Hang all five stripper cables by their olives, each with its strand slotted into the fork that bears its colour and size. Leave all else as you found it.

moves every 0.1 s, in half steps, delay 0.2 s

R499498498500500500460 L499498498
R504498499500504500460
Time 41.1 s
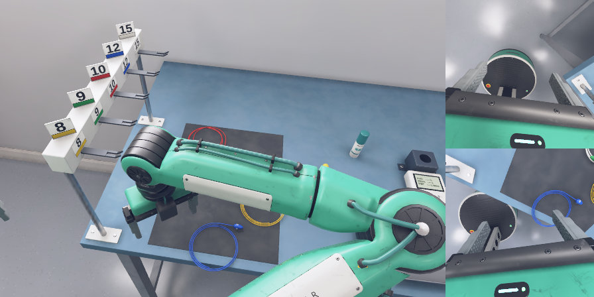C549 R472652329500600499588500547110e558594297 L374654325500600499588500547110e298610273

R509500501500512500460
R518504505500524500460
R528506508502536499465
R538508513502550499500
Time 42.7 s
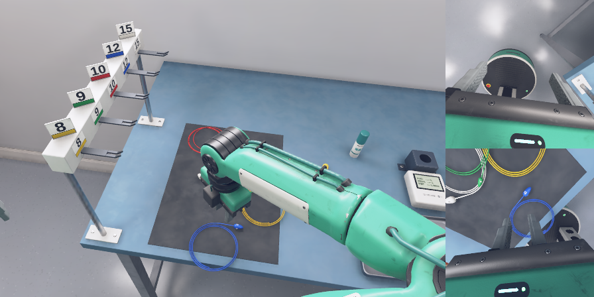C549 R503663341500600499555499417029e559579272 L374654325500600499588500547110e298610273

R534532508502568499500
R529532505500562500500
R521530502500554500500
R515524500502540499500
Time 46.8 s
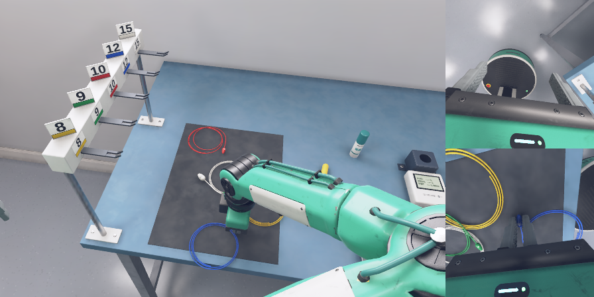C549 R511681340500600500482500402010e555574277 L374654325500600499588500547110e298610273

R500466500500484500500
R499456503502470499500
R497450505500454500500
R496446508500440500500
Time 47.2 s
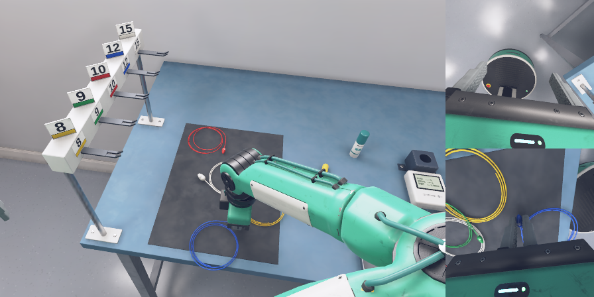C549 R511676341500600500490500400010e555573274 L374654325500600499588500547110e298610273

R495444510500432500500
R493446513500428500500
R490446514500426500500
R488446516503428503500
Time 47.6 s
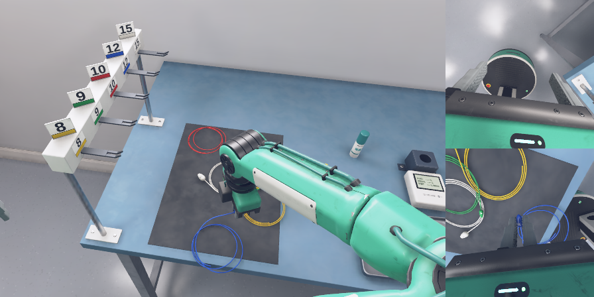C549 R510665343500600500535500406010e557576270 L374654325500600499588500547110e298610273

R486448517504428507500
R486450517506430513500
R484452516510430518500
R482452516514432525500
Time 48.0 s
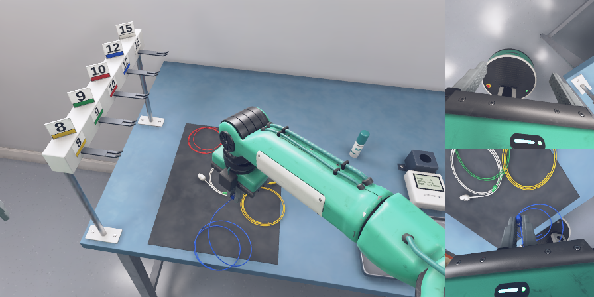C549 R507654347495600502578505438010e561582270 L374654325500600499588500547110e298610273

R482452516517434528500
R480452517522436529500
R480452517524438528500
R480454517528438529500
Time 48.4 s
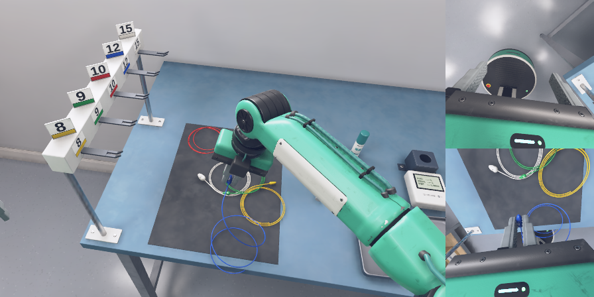C549 R504644351475597505595526483010e566593269 L374654325500600499588500547110e298610273

R480454517532440528500
R480452517536442526500
R478452517540444527500
R478452517544446526500
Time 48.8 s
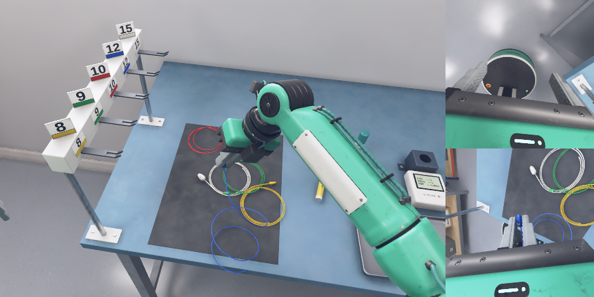C549 R500634355452587508584543533010e569605270 L374654325500600499588500547110e298610273

R480452517548450525500
R480454515550452526500
R481456514552456525500
R480456517554460525500
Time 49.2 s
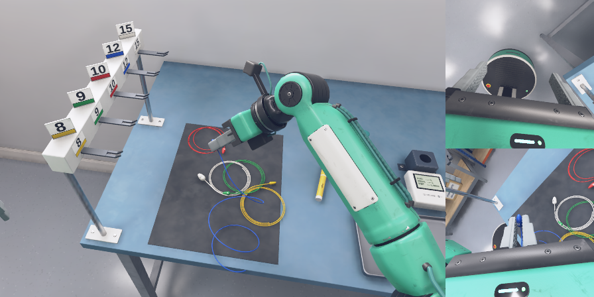C549 R495624359432572512554539574010e571614273 L374654325500600499588500547110e298610273

R479454519552464525500
R477454520546472527500
R476456522539480530500
R476458522529490531500
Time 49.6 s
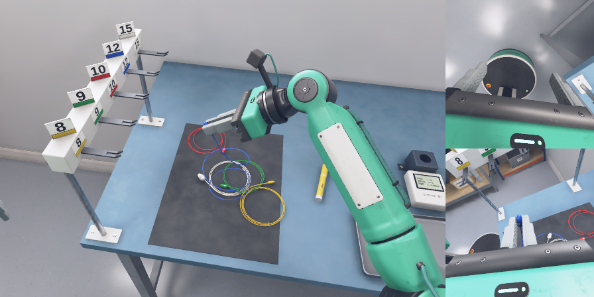C549 R491615364416552514524514596010e571622276 L374654325500600499588500547110e298610273

R475462520517496528500
R478470515509498522500
R483480512502498514500
R491488505500500506500
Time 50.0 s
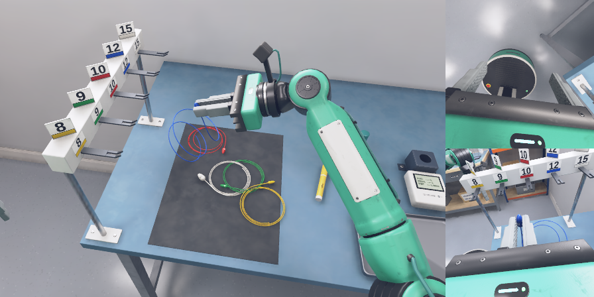C549 R486607369406531515516500599010e571625280 L374654325500600499588500547110e298610273

R496494499501500502500
hold
hold
R499498496
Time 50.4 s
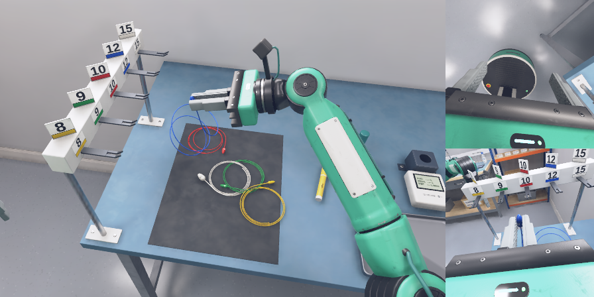C549 R485605370405526515515500599010e570626282 L374654325500600499588500547110e298610273

hold
hold
R498496492
hold
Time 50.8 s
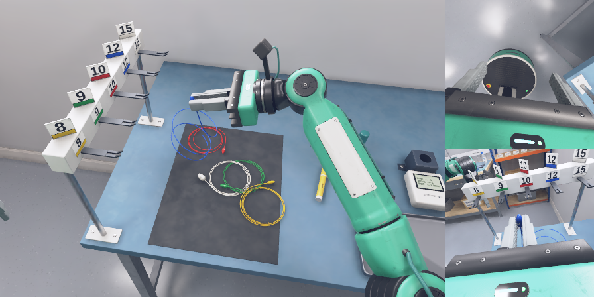C549 R485605370405526515515500599010e570626282 L374654325500600499588500547110e298610273

hold
hold
hold
hold
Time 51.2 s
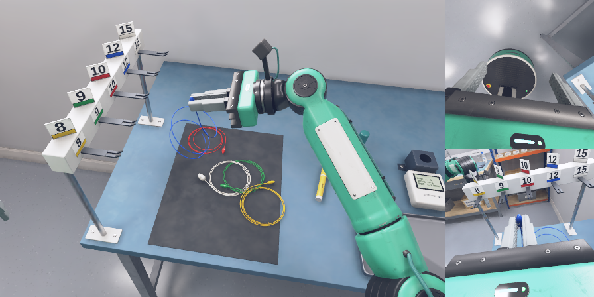C549 R484605370405526515515500599010e570626282 L374654325500600499588500547110e298610273

hold
hold
hold
hold
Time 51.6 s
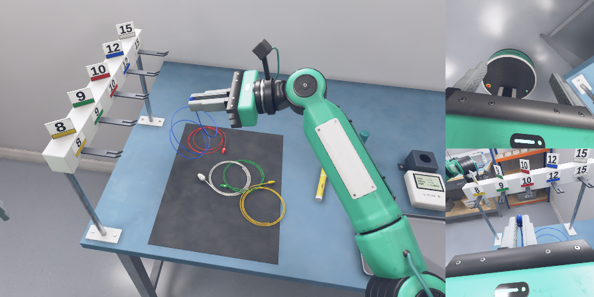C549 R484605370405526515515500599010e570626282 L374654325500600499588500547110e298610273

hold
hold
hold
hold
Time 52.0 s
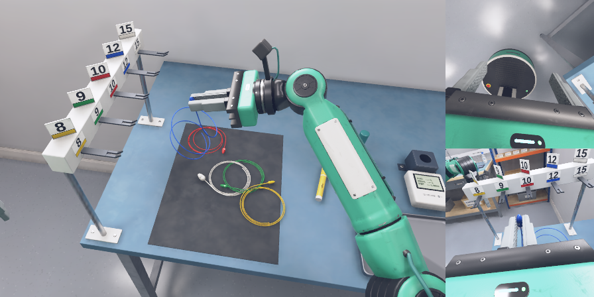C549 R484605370405526515515500599010e570626282 L374654325500600499588500547110e298610273

R497498505
R495498516
R487498533
R484496549
R478496562
R472498572
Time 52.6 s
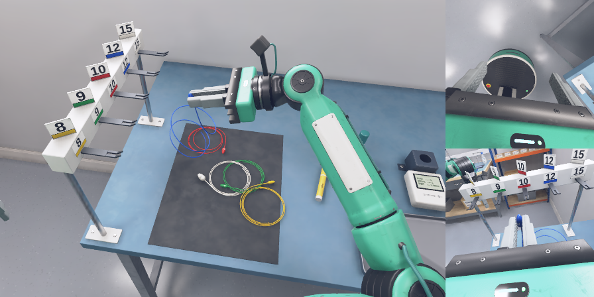C549 R483605374405526515515500599010e569626286 L374654325500600499588500547110e298610273

R462500573
R457498568
R456496554
R460496540
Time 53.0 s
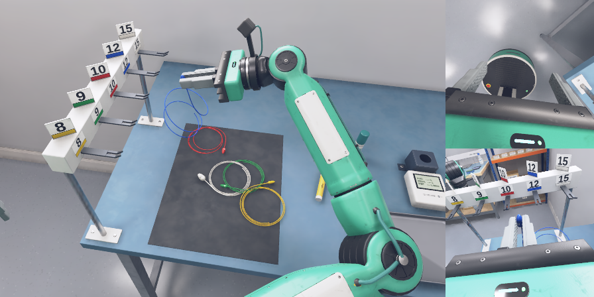C549 R477605389405526514515500599010e563626301 L374654326500600499588500547110e298610273

R468496525
R479496513
R490496503
hold
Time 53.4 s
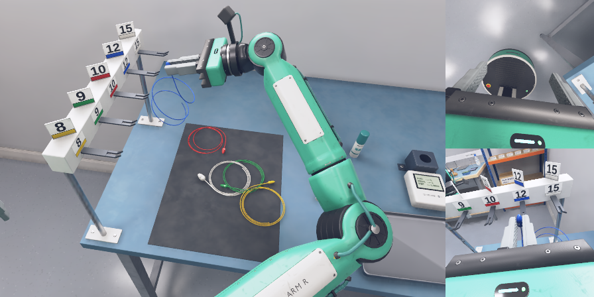C549 R469605398405526514515500599010e557627312 L374654325500600499588500547110e298610273

hold
hold
hold
hold
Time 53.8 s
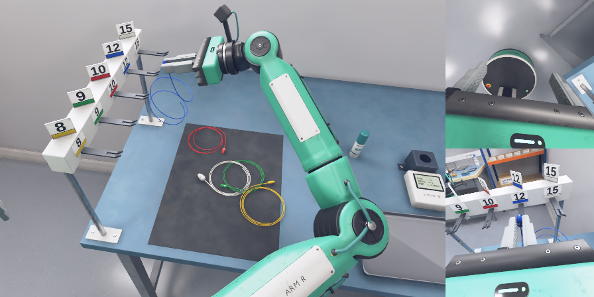C549 R468605399405526515515500599010e556627313 L374654325500600499588500547110e298610273

R494500500
R488502502
R482504502
R477504501
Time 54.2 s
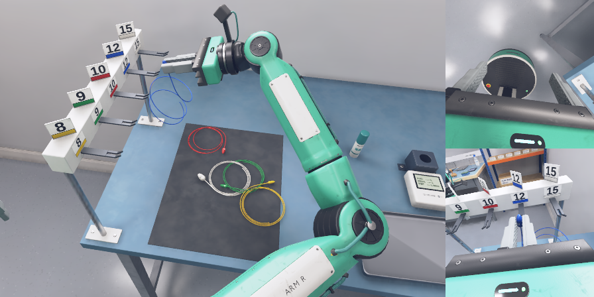C549 R468605399405526515515500599010e556628314 L374654325500600499588500547110e298610273

R475502502
R475500502
R477500501
R477498501
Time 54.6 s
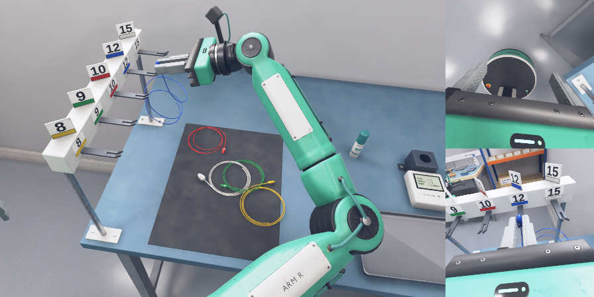C549 R463607400405526515515500599010e555628316 L374654325500600499588500547110e298610273

R477498501
R479500500
R485504499
R491508497
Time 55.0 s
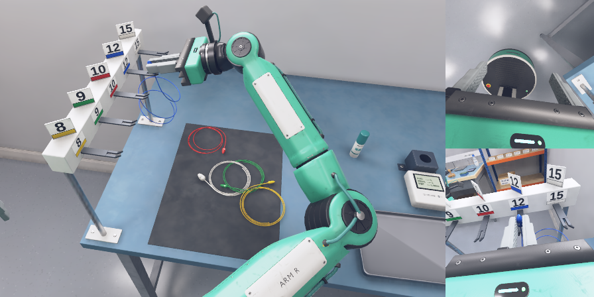C549 R459607401405526515515500599010e553628318 L374654325500600499588500547110e298610273

R495506497
R497504499
hold
hold
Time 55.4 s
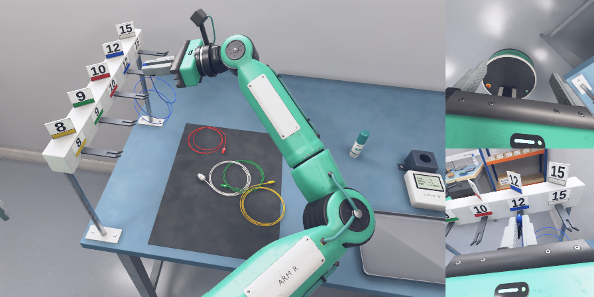C549 R456609402405526515515500599010e552628319 L374654325500600499588500547110e298610273

hold
R499498496500502500519
hold
hold
hold
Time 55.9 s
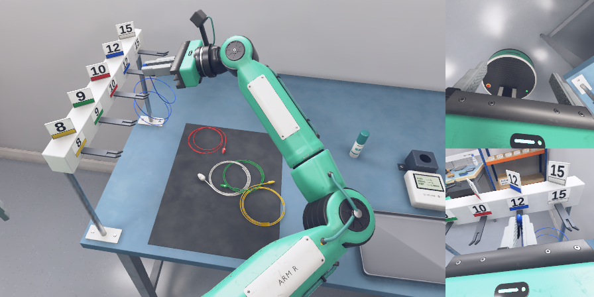C549 R456609402405526515516500599018e553629318 L374654325500600499588500547110e298610273

hold
R503496497
R511494494
R523492493502498499500
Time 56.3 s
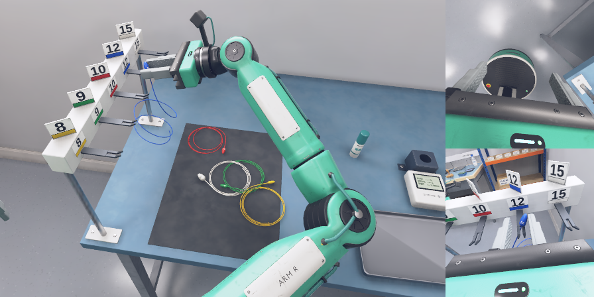C549 R456609402405526516516500599029e553629318 L374654325500600499588500547110e298610273

R537490490
R551490488506498492500
R563496486512496484500
R567506487519492475500
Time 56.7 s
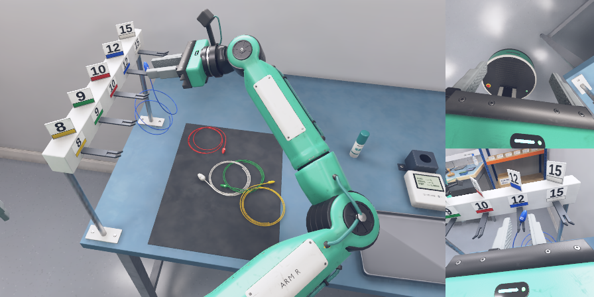C549 R461608401405526515515499599029e554628316 L374654325500600499588500547110e298610273

R570520490527486466500
R565534494532482461500
R560546498531480459500
R554556500530476457500
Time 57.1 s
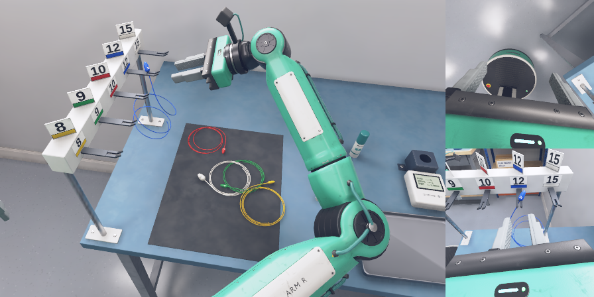C549 R475610399409540514508484598029e556627313 L374654325500600499588500547110e298610273

R549562501530474457500
R543566503528472456500
R539570504526470456500
R537572505524466457500
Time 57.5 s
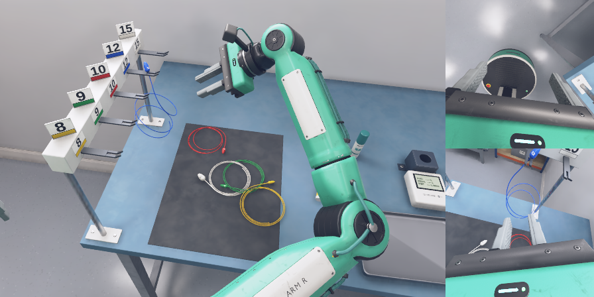C549 R488622400423563512483462591029e556627313 L374654325500600499588500547110e298610273

R535576506520464458500
R531576505518464459500e490500514
R529578505516462457500e490502514
R525576505515460460500e488502516
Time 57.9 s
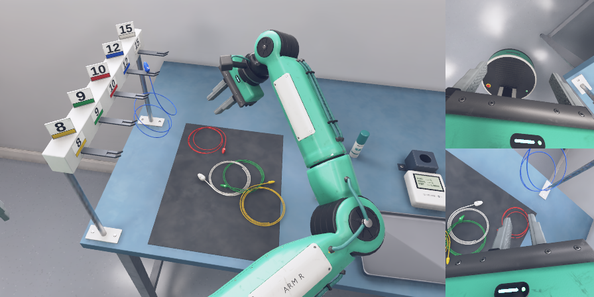C549 R496638401443582508450458575029e555628315 L374654325500600499588500547110e298610273

R523578505510458459500e487506519 Le503502501
R520578504508458460500
R518576505506458460500
R513572502504460465500
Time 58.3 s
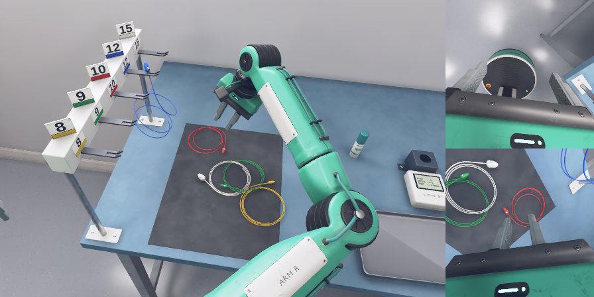C549 R502655403468595504420471552029e553628318 L374654325500600499588500547110e297610273

R509564501500464468500
R506546500499474477500
R504530499500482485500
R503514497501490491500
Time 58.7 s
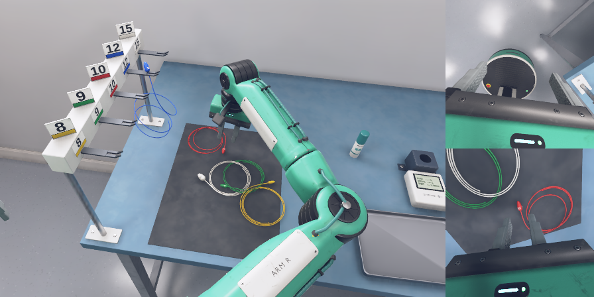C549 R505671404493600501403493524029e550631321 L374654325500600499588500547110e298610273

hold
hold
hold
hold
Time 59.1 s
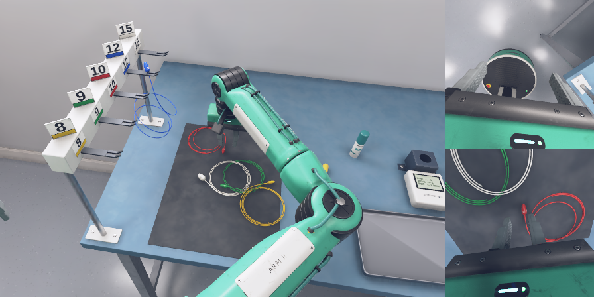C549 R506676404500600500401500515029e549631322 L374654325500600499588500547110e298610273

hold
R500496500
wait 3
R496498495
R494500494500502500500
R493502492
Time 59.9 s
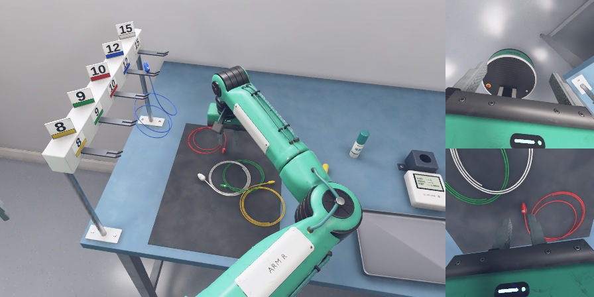C549 R506676404500600500401500516029e549631322 L374654325500600499588500547110e298610273

R491502492500502500500
R491502490500502500500
R491502490500504500500
R493502492
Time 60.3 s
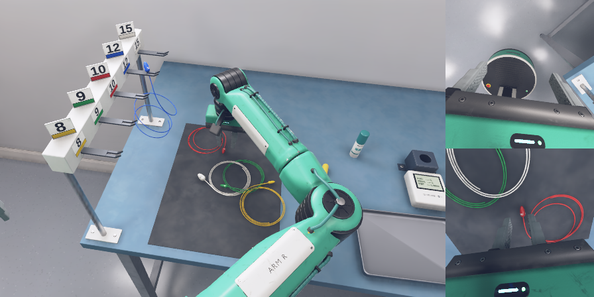C549 R504676403500600500401500517029e549632322 L374654325500600499588500547110e298610273

R493502492500502500500
R494504494
R497506497
R499508498
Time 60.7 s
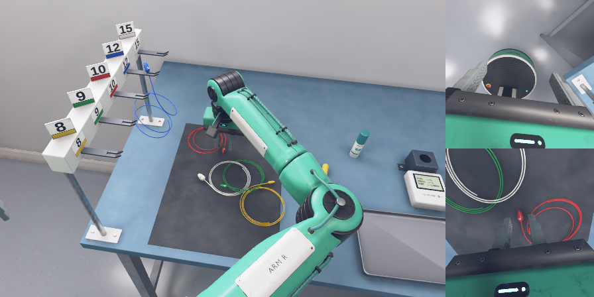C549 R503677402500600500402500519029e550632322 L374654325500600499588500547110e298610273

R499508498
R499508496
R499508496
R499508498
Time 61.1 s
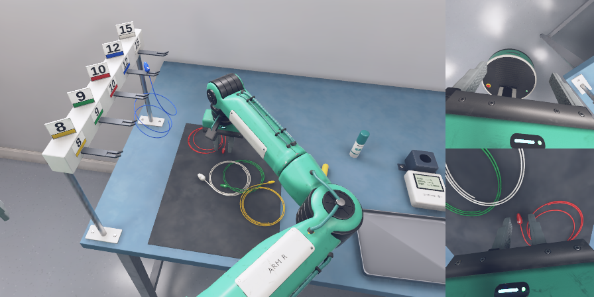C549 R503680402500600500402500519029e550632322 L374654325500600499588500547110e298610273

R499508498
R499508498
R499498498
hold
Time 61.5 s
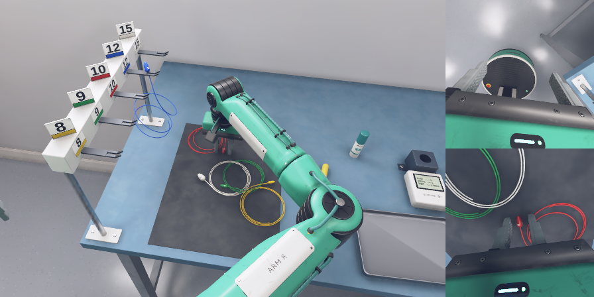C549 R502681402500600500402500519029e550632322 L374654325500600499588500547110e298610273

R499498498
hold
hold
hold
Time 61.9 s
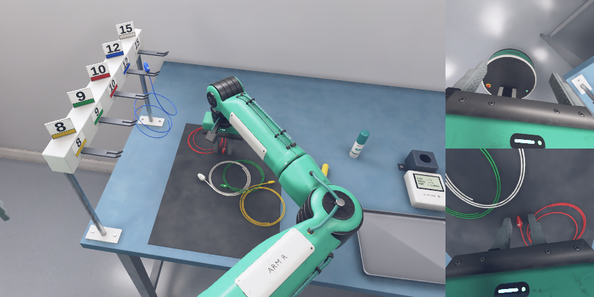C549 R502681402500600500402500519029e550632322 L374654325500600499588500547110e298610273

R499498498500500500471
hold
hold
hold
R501496497
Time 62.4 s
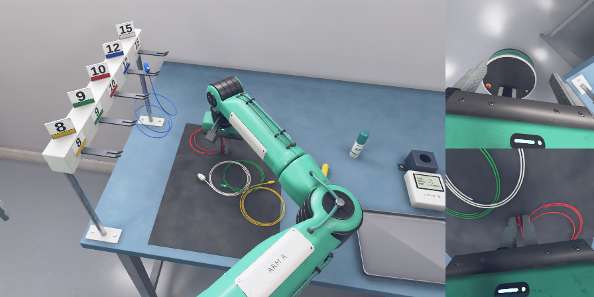C549 R502681402500600500402500519009e550632322 L374654325500600499588500547110e298610273

R501492497
R499482496500502500500
R497468497501508502500
R494452495501514504500
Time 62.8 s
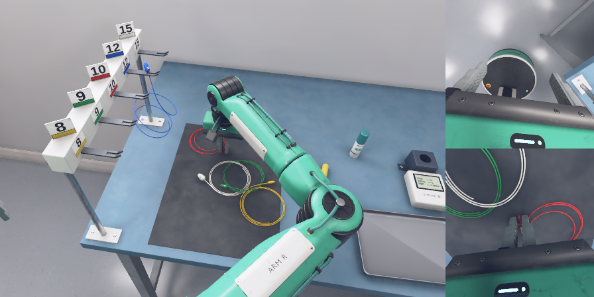C549 R503681402500600500402500519008e550632322 L374654326500600499588500547110e298610273

R494436494501522510500
R491424490500530519500
R488418487500538527500
R484418484498542534500
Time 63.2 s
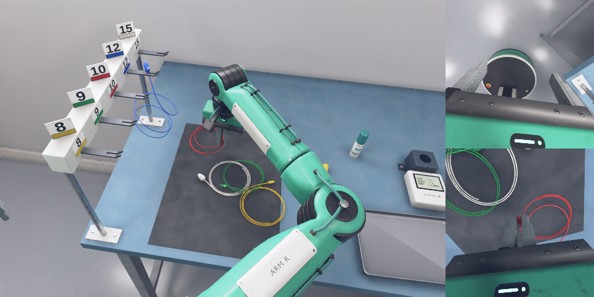C549 R502670401494600501405494532008e550631321 L374654326500600499588500547110e298610273

R481418481497542537500
R479420479494540540500
R476422476492540540500
R473422475490538541500
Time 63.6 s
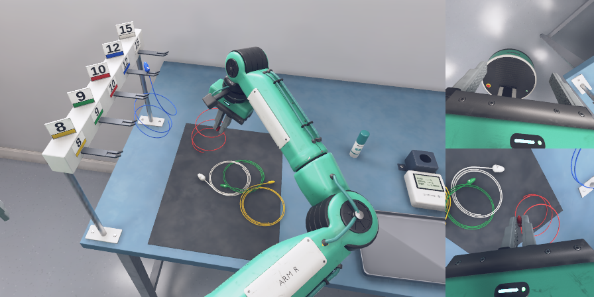C549 R498653398471596504423474559008e554629317 L374654325500600499588500547110e298610273

R473424473485536540500
R469424470484536541500
R467426469482534541500
R464428467480532542500
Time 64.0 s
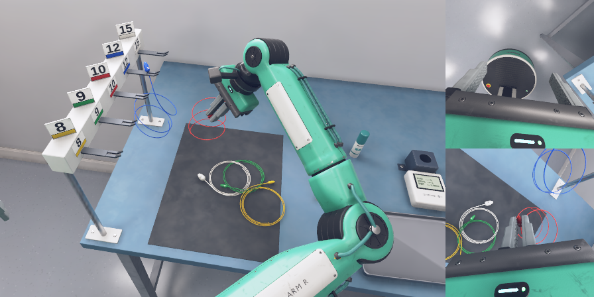C549 R493637393446584508453462580008e557627312 L374654325500600499588500547110e298610273

R464432467478528543500
R461432468476528543500
R457436470474526544500
R451440471472522544500
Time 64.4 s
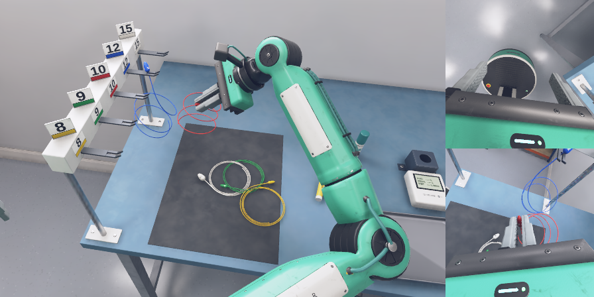C549 R485622387425565511485466593008e561626305 L374654325500600499588500547110e298610273

R445446473470520545500
R443454478473516540500
R445462484477512534500
R450472488484508528500
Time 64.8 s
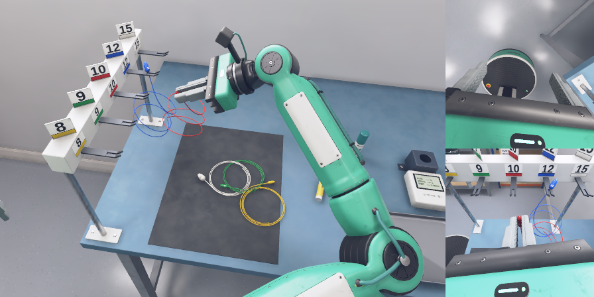C549 R475610381410542514509487599008e564625299 L374654325500600499588500547110e298610273

R462482493491504519500
R475490495497502509500
hold
hold
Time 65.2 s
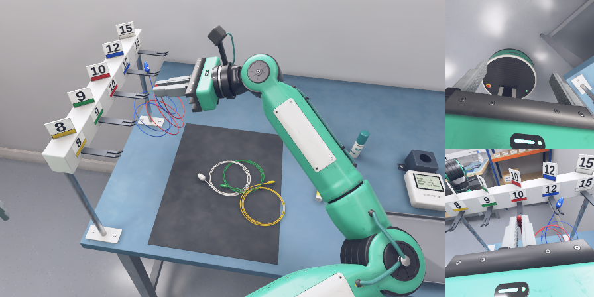C549 R465605380405527515515500599008e564625299 L374654325500600499588500547110e298610273

hold
hold
hold
hold
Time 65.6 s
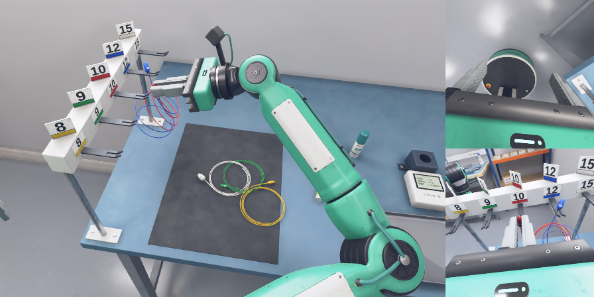C549 R465605380405526515516500599008e564625299 L374654325500600499588500547110e298610273

R493500498
R487502500
R482502502
R477502501
R475502502
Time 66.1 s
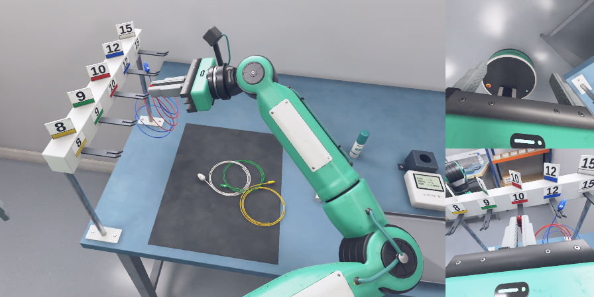C549 R463606380405527515516500599008e564625300 L374654325500600499588500547110e298610273

R475500502
R475500502501500502500
R475498502
R477500501
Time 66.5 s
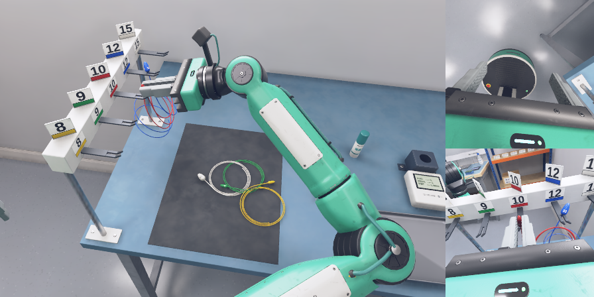C549 R458607381405526515516500599008e562626303 L374654325500600499588500547110e298610273

R481500500
R485504499
R491506497
R495508497
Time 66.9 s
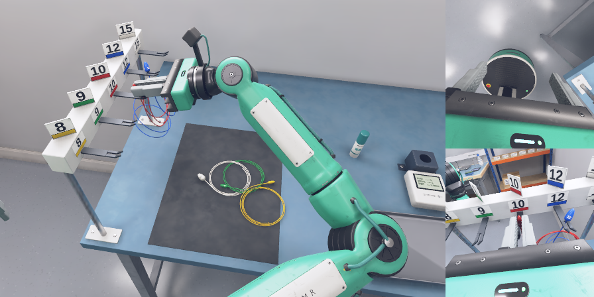C549 R454607382405526515516500599008e561626306 L374654325500600499588500547110e298610273

R497504497
hold
hold
R499498498
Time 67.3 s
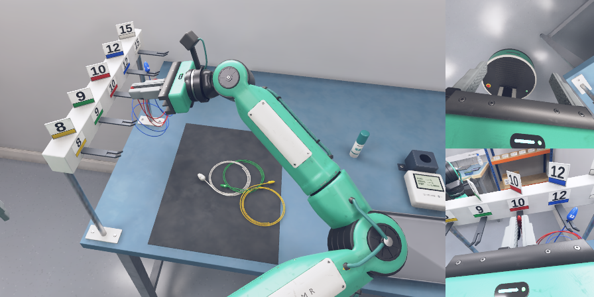C549 R453609382405526515516500599008e561627306 L374654325500600499588500547110e298610273

hold
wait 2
R499498496500500500521
hold
hold
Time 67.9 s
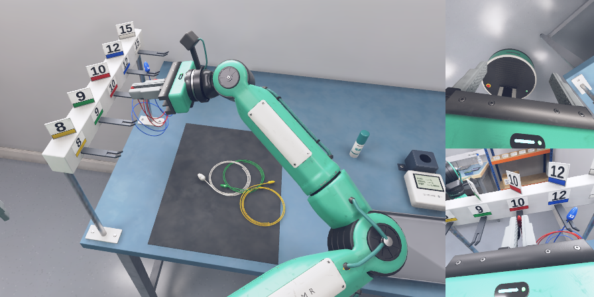C549 R453609382405526515516500599008e561627306 L374654325500600499588500547110e298610273

hold
R503496497
R509494495
R521492493
